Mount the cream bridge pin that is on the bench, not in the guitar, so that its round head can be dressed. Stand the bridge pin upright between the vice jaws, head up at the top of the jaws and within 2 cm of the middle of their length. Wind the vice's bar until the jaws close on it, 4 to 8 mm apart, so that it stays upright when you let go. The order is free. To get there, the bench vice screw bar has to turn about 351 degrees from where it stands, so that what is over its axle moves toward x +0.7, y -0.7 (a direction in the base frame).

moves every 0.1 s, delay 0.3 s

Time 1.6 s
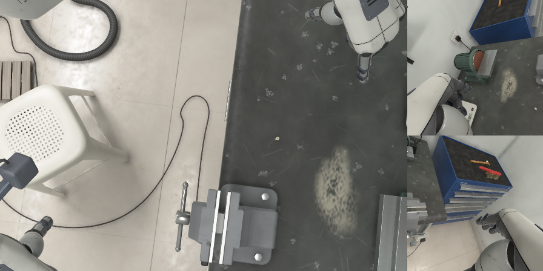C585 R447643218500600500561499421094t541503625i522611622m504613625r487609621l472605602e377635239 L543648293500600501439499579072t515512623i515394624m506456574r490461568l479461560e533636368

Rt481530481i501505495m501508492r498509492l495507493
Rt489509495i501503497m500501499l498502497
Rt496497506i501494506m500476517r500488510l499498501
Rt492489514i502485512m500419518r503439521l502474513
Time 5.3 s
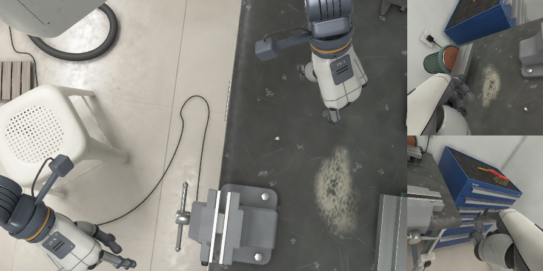C585 R451696216528596490563474426000t532578595i528610621m506540564r490538559l478537555e356670251 L546689281499600501454499589040t516492620i516419616m506457574r490460566l479461560e533668364

R508539500496497489500e505548525 L503525490499507500500t501489499i501505500
R507545498495497487500e512560537 L503529490499508500500i501505500
R506550497494497486500e517553537 L502532490500508499500i500503500
R506545498495497488500 L502529491500507499500t500503500i500501500
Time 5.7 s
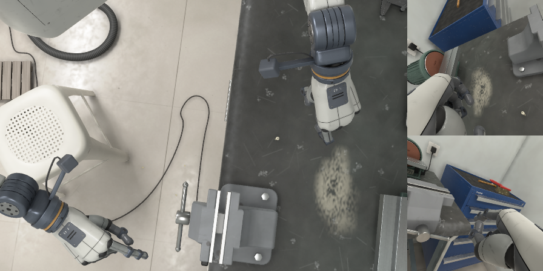C585 R455716215548587485559456432000t532578595i528610621m506540564r490538559l478537555e352679258 L548701274500600501466499594019t517478607i517432608m506457574r490460566l479461560e531673360

R507534499496498490500 L501523494499506500500t500498498i501507497m500500498r500500498l500499499
R506522499497499493500 L501516497499504500500t500498500i500501500m500499500r500500499l500499500
R504515500498499496500e509506501 L501510498500503500500t500494498i501506498m500500499r500500499l500500499
R502506500e504501498 L500504499t501488495i502510495m500500497r500500497l500500497
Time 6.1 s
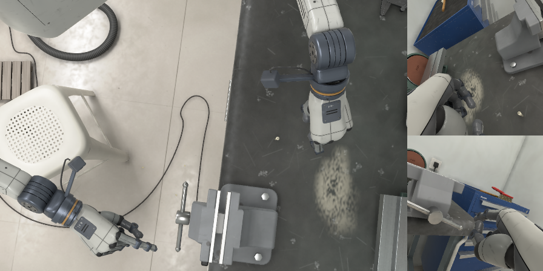C585 R458736214564575482553441439000t532578595i528610621m506540564r490538559l478537555e359700271 L549715270500600501477499597011t518471606i518436608m506457574r490460566l479461560e529677357

Re501500499 Lt500500501i499498501m500500501r500500501l500500501
hold
Lm500500502r500500502l500500502
L498503500
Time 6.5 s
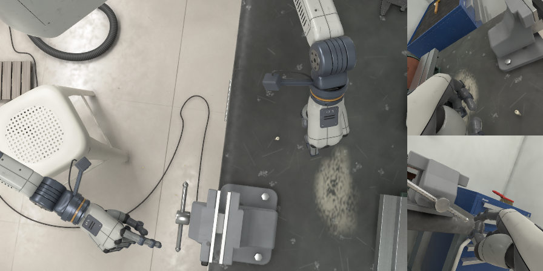C585 R460743214569569481549435442000t532578595i528610621m506540564r490538559l478537555e363704272 L549720269500600500482500598000t518465604i519443605m506456572r490460565l479461558e529679356

L487512498i500499500
L478521496
L476527496
L479528496
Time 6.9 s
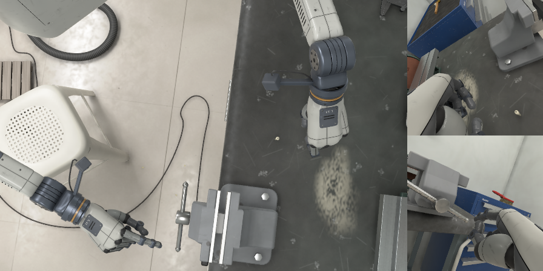C585 R460743214569570481549435442000t532578595i528610621m506540564r490538559l478537555e363704272 L549720269500600500482500598007t518468606i518437608m506456574r490460566l478461560e529679357

L487523497
L494517499
L499508500
hold
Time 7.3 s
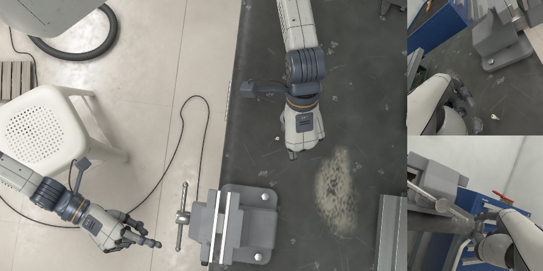C585 R460743214569570481549435442000t532578595i528610621m506540564r490538559l478537555e363703272 L539730268500600500482500598007t518469606i518437608m506456574r490460566l478461560e526685357

L500500500
hold
L500502500
L500508499
L500513499
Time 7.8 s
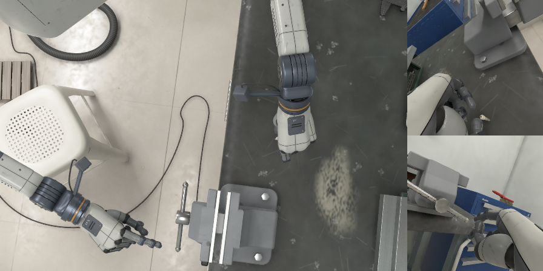C585 R460743214569570481549435442000t532578595i528610621m506540564r490538559l478537555e363703272 L538735267500600500482500598007t518469606i518437608m506456574r490460566l478461560e525687357

L500511499
L500506500
hold
hold
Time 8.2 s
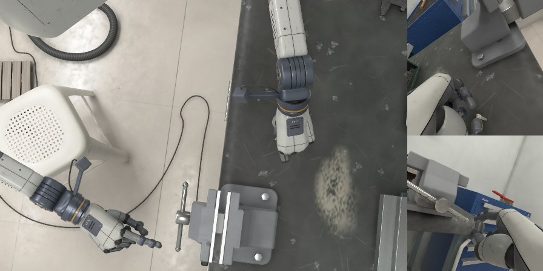C585 R460743214569570481549435442000t532578595i528610621m506540564r490538559l478537555e363703272 L538739267500600500482500598007t518469606i518437608m506456574r490460566l478461560e524688357

Lt500495500i500505500
hold
Li501505500
Li501505500
Lt500499500i501505500
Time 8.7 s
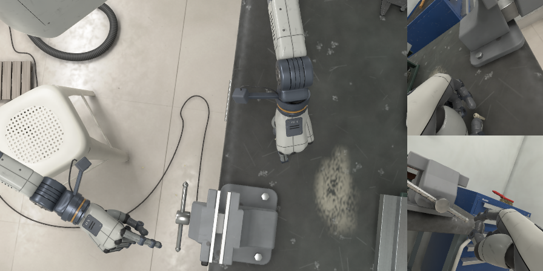C585 R460743214569570481549435442000t532578595i528610621m506540564r490538559l478537555e363703272 L538740267500600500482500598006t518468607i518438608m506457574r490460566l478461560e524688357

Lt500499500i500505500
Lt500501499i500501499
Lt500498498i500502498m500500498r500500497l501500498
L500501500m500500497
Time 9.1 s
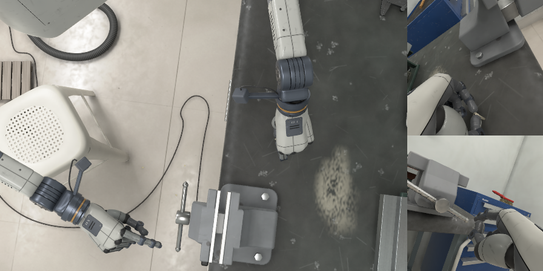C585 R460743214569570481549435442000t532578595i528610621m506540564r490538559l478537555e363703272 L538740267500600500482500598000t518464607i519444608m506457574r490460566l478461560e524688357

Lt501496498i501504498m500500497r500500497l501500497
Lm500500497r500500497
Lm500500497r500500497l500500498
Li500503499m500500497r500500497l500500498
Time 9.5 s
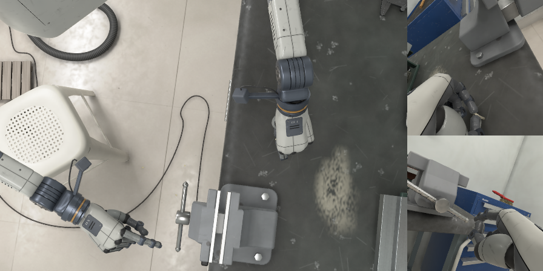C585 R460743214569570481549435442000t532578595i528610621m506540564r490538559l478537555e363703272 L538740267500600500482500598000t517464606i519446607m506456572r490460564l479461558e524688357

L500499500m500500497r500500497l500500498
L500494500m500500497r500499498l500499498
L500486499500501500500
L498476497500503500500
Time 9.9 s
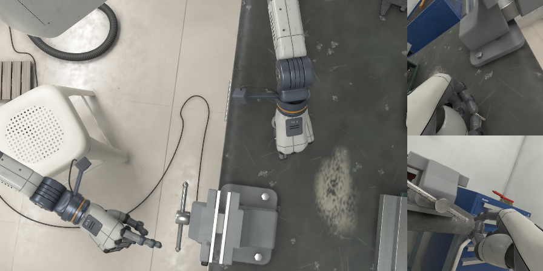C585 R460743214569570481549435442000t532578595i528610621m506540564r490538559l478537555e363703272 L538740267500600500482500598000t518464606i519446607m506456568r490460561l479460555e524688357

L495467494500504500500t500496499m500499499r500499499l500499499
L491461489500505500500
L486458482500506500500e506484481
L482460475500506500500i501504498r499499499
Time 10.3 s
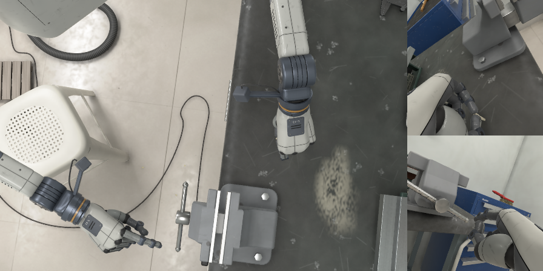C585 R460743214569570481549435442000t532578595i528610621m506540564r490538559l478537555e363703272 L537734266500600500484500599000t518464606i519446608m506456565r490459559l478460553e525686356

L478465470500506500500
L475472467500506500500
L474477464500506500500
L472483461500506500500
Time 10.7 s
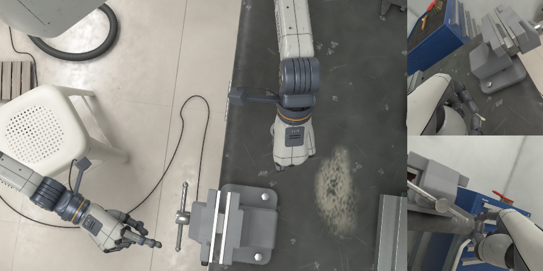C585 R460743214569570481549435442000t532578595i528610621m506540564r490538559l478537555e363704272 L532716259500600500492500600000t517464606i519446608m506455565r490458558l478459553e527680348

L471488460500506500500t500498499i500503499r500500501
L471494459500506500500i500502499m500500502l501501501
L472499460499505500500i500503498r500500502
L476503466499505500500t501497499i501504498
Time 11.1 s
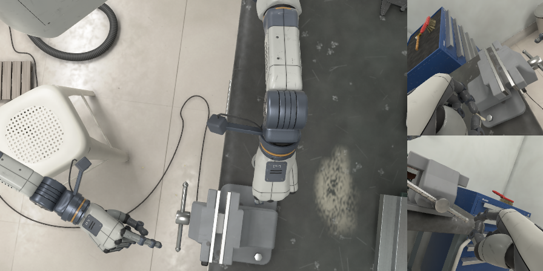C585 R460743214569570481549435442000t532578595i528610621m506540564r490538559l478537555e363704272 L520706243500600500501500600000t517464606i519446608m506455565r490458557l478459553e523675331

L481505474499504499500t501496499
L487504482499502499500t501496498m500500499r500500499l500500499
L492503489499501500500
L497502494r500499498l500499499
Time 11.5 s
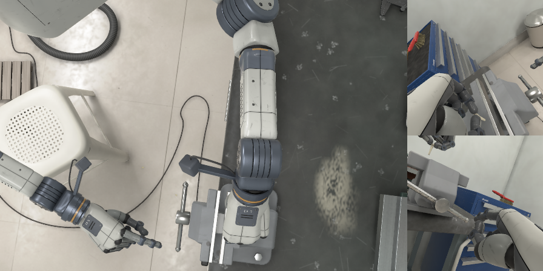C585 R460743214569570481549435442000t532578595i528610621m506540564r490538559l478537555e363704272 L508705226500600501510499599000t517464606i519446608m507456566r490458559l479460554e512671314

Lm500500499
L500500500
hold
hold
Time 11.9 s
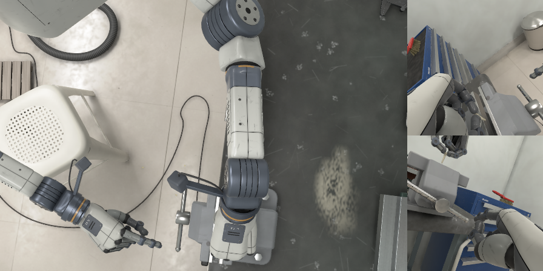C585 R460743214569570481549435442000t532578595i528610621m506540564r490538559l478537555e363704272 L504706220500600500513500599000t518464606i519446608m507456565r490458558l478459553e507669309

R505498499 L501504501497500500500
R511495499 L501507502494500501500
R515495500 L501511502493500501500
R517497500 L500514501493500501500
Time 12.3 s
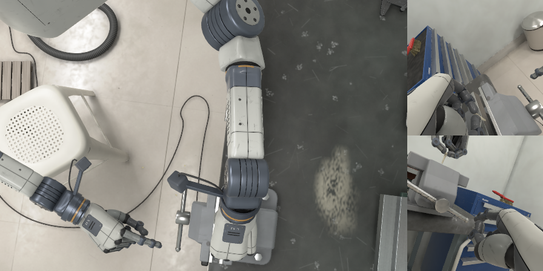C585 R460743214569570481549435442000t532578595i528610621m506540564r490538559l478537555e363704272 L504706220500600500512500599000t518464606i519446608m507455565r490457557l478459552e507669309

R517499498 L500514500495500501500
R517501498 L501511500
R515504498 L501507500
R512507499e512502496 L502504500
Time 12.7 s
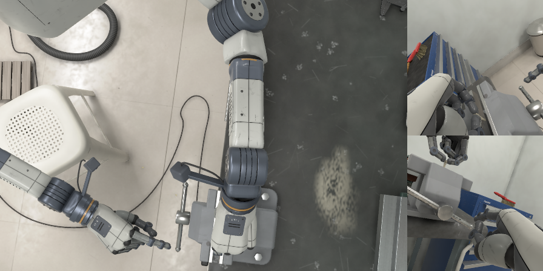C585 R466741214569570481549435442000t532578595i528610621m506540564r490538559l478537555e367705271 L504711220499599490513510599000t518464606i519446608m507455565r490457557l478459552e510676314

R507517501
R503527505
R502533516
R502537528
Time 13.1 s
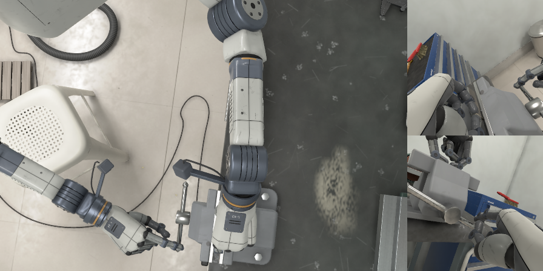C585 R473743213569570481549435442000t532578595i528610621m506540564r490538559l478537555e373707270 L505714220499599488512512598000t518464606i519446608m507455565r490457557l478459552e510678315

R505531539i501492504
R507518546i502490505
R508503549i502490504
R509489547i503489504
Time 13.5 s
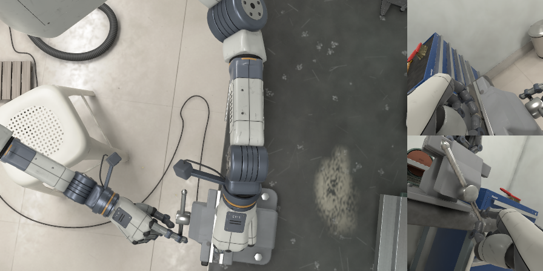C585 R474755218570569480548434442000t532578595i527619617m506540564r490538559l478537555e378711274 L505714220499599488512512598000t518464606i519446608m507455565r490457557l478459552e510678315

R509474538499499500500i503491503
R507462528i504496501
R503455514i505499500 Lt501496499i501505497
R500451501i506503499
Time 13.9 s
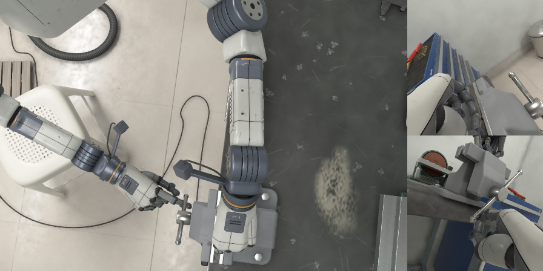C585 R477757237569570481548436441000t532578595i525609622m506540564r490538559l478537555e377717291 L505714220499599488513512598000t518464606i519446608m507455565r490457557l478459552e510678315

R497454486i506505498
R495459473i505507498
R494470462i503509497
R494482456i503510497
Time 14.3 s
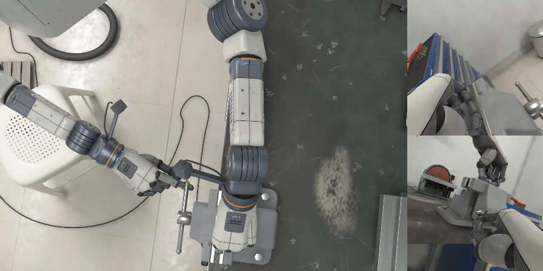C585 R478740244569570481549436441000t532578595i527600624m506540564r490538559l478537555e376718302 L505714220499599488512512598000t518464606i519446608m507455565r490457557l478459552e510678315

R495498454i502510496
R496512455i500508497
R497527461i498509497
R497537470i495506498
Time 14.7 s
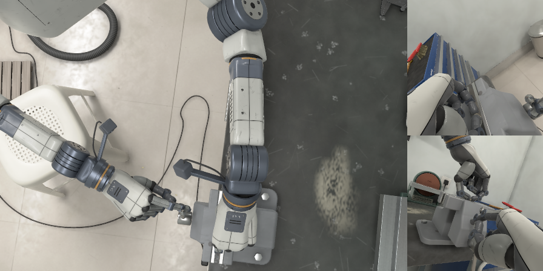C585 R476728230569570481550435442000t532578595i533602624m506540564r490538559l478537555e373715288 L505714220499599488512512598000t518464607i519446608m507455565r490457557l478459552e510678315

R497544484i494503499
R498548497i493500501
R500547513i493497503
R501542526i493492505
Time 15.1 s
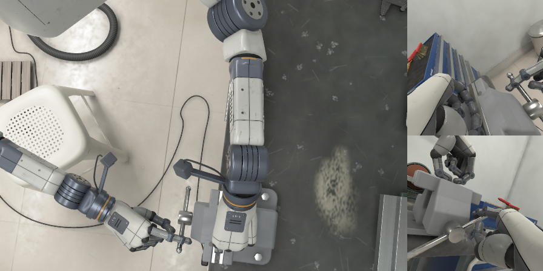C585 R476737215570568481549434443000t532578595i537615618m506540564r490538559l478537555e373707271 L505714220499599488512512598000t518464607i520447608m507455565r490457557l478459552e510678315

R502532532i494490506
R503521532i497486507
R504510527i498488506
R504504522i499489504
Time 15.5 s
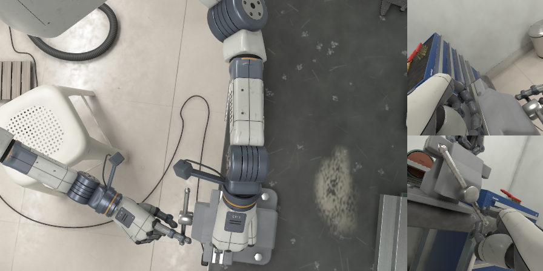C585 R476754218571568480548434442000t532578595i528624614m506540564r490538559l478537555e379710271 L505714220499599488512512598000t518464607i520447608m507455565r490457557l478459552e510678315

R503501515i501491504 L500501500
R503501512i504491503
hold
Ri508492503
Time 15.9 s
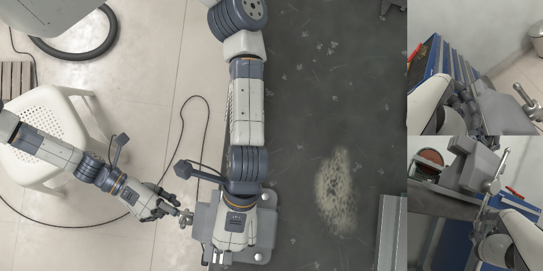C585 R477759229570569480548435441000t532578595i522613620m506540564r490538559l478537555e379714280 L505714220499599488512512598000t518464607i520447608m507455565r490457557l478459552e510678315

R502501507i509492503
Ri510492503
Ri510492503 Lt500497499i500503498
Ri511492503 Lt500499500i500501500
Ri511491503 L500500500t500501500i500499500
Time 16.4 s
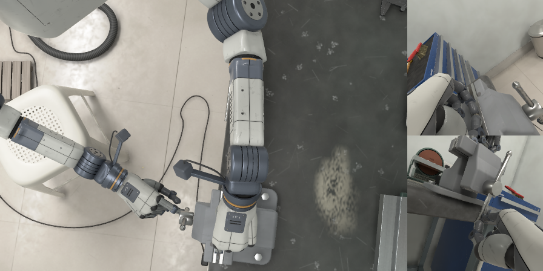C585 R477759230570569480547435440000t532578595i520611621m506540564r490538559l478537555e379715282 L505714220499599488512512599000t518464607i520447608m507455565r490457557l478459552e510678315

Ri511491502 Lt500503500i500497500
Ri511491502 Lt500505500i500495499
Ri511492502 Lt499518499i498482499m500501504r500500502l500501502
Ri512492502 Lt497520500i497482500m500500506r500503504l501502505
Ri511492502 L501501501t496519499i498487500m500500506r500503504
Lt499511499m500500505r500500502l500500503
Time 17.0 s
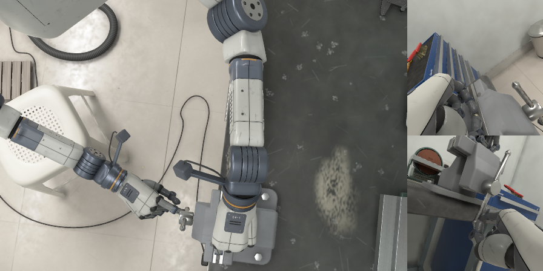C585 R477759230570569480546435439000t532578595i524609621m506540564r490538559l478537555e379715282 L505714220499599488512512599002t518466606i519444608m507455565r490457557l478459552e510678315

Ri507496500 Lr500500502l500500502
Ri507498500 Lm500500502r500500502l500500502
Lt502504497r500501503
R503501504i506500500 Lt502503497r500500502
